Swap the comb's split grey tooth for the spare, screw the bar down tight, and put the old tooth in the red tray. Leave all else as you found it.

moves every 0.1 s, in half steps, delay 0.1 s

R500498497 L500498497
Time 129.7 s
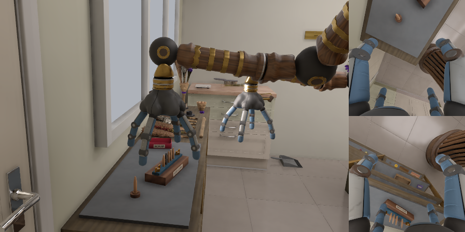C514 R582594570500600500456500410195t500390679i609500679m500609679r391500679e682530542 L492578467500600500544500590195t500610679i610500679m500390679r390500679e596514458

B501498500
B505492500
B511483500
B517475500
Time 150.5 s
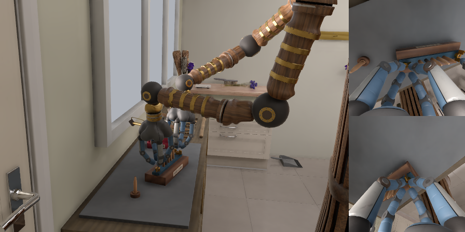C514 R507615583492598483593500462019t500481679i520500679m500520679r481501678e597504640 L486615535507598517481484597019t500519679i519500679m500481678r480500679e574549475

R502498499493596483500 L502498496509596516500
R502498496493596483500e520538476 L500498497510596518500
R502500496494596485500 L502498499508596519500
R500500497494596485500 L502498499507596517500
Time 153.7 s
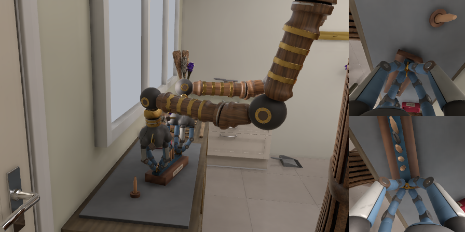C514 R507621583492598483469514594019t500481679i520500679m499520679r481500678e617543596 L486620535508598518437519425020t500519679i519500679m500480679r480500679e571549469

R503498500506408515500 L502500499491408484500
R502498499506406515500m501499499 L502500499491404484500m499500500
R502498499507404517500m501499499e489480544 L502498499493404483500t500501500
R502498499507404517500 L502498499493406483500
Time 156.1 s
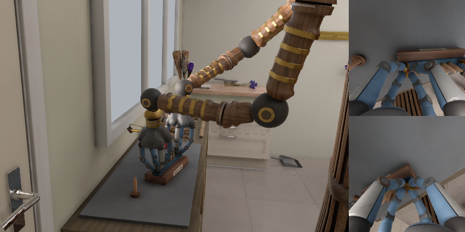C514 R507621584492598483599506489020t500480679i520500679m499520679r481500678e595504638 L486621535508598518454488588020t500520679i519500679m499481678r480500679e574549474

R500496497504440509500 L502496499495442489500m501499501
R500490497500494500500t500501500m502499500e493492500 L502492496500494500500
R502478499498526497500e503496505 L502480496502526506500
R502464499497536495500 L502466496502536506500
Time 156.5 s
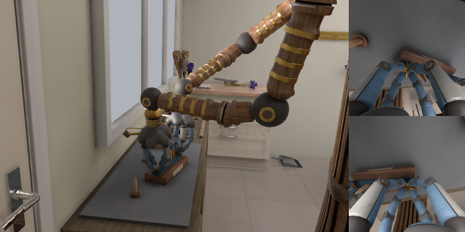C514 R507620583493598483598510518019t500480679i520500679m500520679r481500678e591499640 L486620535508598518431492572020t500520679i519500679m500480679r480500679e575548476

R503468498496552491500 L502468499504552509500
R503486498495576486500m499500500 L502484499506576513500
R500498497493592483500 L500496497509590516500
R500500497493596483500e517536483 L502500499509596516500
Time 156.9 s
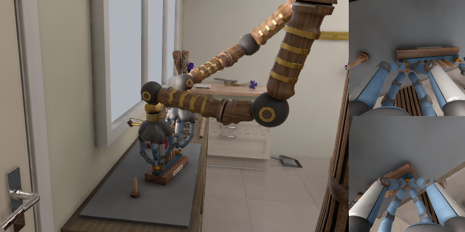C514 R507615584492598483596502471018t500481679i520500679m501519679r481500678e595501641 L486614535508598517472485595020t500520679i519500679m500480679r480500679e574548475

R500498497493596483500 L502500499507596517500
R500498497494596485500 L502498499508596519500
R503500498493594483500 L500498497510596518500
R503500498493594483500 L500498497509596516500
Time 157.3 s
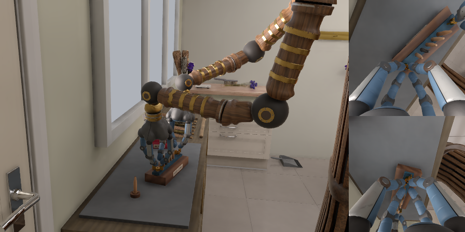C514 R507615583493598482543487411018t500481679i520500679m500519679r481500678e603512636 L486615535507598518552481583020t500520679i519500679m500480679r480500679e573549473

R502498499494596485500e518536473 L502498499507596517500
R500498497494596485500 L500500497507596517500
R500500497493596483500 L502500496507596517500
R503500498493596483500 L503498498509594516500
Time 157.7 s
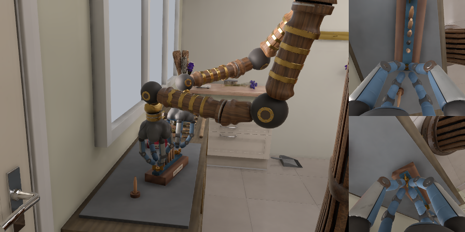C514 R507615584492598483480481404018t500481679i520500679m500519679r481500678e607518632 L486615535508598517593487534020t500520679i519500679m500480679r480500679e573549473

R503498498493596483500e515536465 L502498499509594516500
R500498497493596483500 L500500497507596517500
R500500497494596485500 L502500499508596519500
R502500499494594485500e512532458 L502498499509596516500
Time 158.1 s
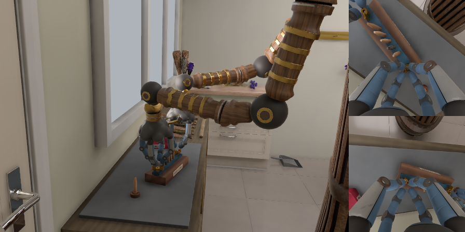C514 R507615583492598482414484452018t500481679i520500679m500519679r481500678e613529621 L486615535507598518589502454020t500520679i519500679m500480679r480500679e572549471

R502498499493592483500 L502498496509594516500
R502498499493592483500 L502498499507592517500
R502500496494592485500e506526457 L500500497507590517500
R502500496494592485500 L502498499507592517500
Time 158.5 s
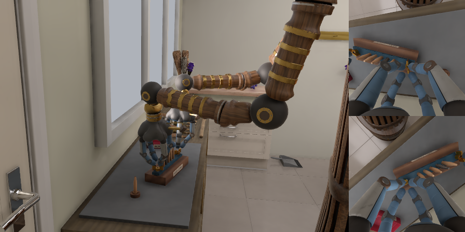C514 R507615583492598482402496520018t500481679i520500679m500519679r481500678e616536611 L486615535508598518537514408020t500520679i519500679m500480679r480500679e571549470

R502498499494592485500 L502498499507592517500
R503498498494592485500e500520461 L502498499507592517500
R502498499494590485500 L502498499509592516500
R502498499494590485500 L502498499509592516500
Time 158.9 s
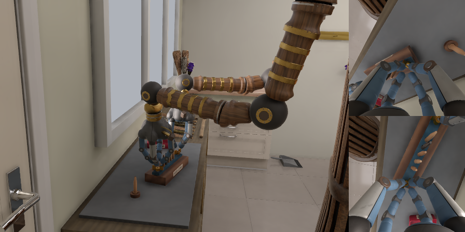C514 R507615584492598482438509578018t500481679i520500679m500519679r481500678e617541602 L486615535508598518467519408020t500520679i519500679m500480679r480500679e571549469

R502500496494586485500 L502498499506586515500
R503500498496564488500 L502500499504562512500
R502498499498536494500e495500496 L502500499503536508500
R502498499500516497500 L503498498502516503500
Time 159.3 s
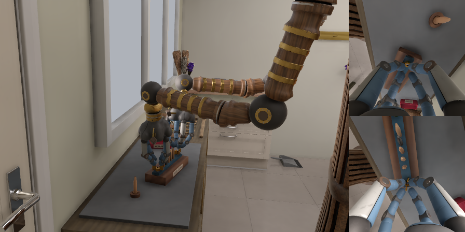C514 R507615583493598482481516597018t500481679i520500679m500519679r481500678e617543596 L486615535508598517428517433020t500520679i519500679m500480679r480500679e571549469

hold
L502498499
hold
R502500499 L502500499
R502510499498504501500 L503510500500502500500
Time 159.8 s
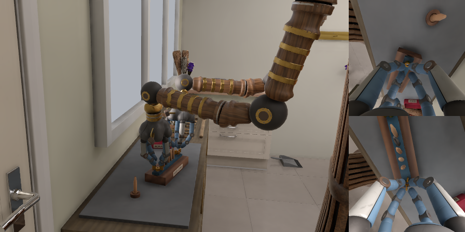C514 R507615583493598483485516598018t500481679i520500679m500519679r481500678e617543596 L486615535508598518425517436020t500520679i519500679m500480679r480500679e571549469

R502520499498508501500 L503522500
R502524499500502500500 L503524500500496500500
R502522499501486502500 L502522499499484498500
R502512499504452509500 L502512499497452492500
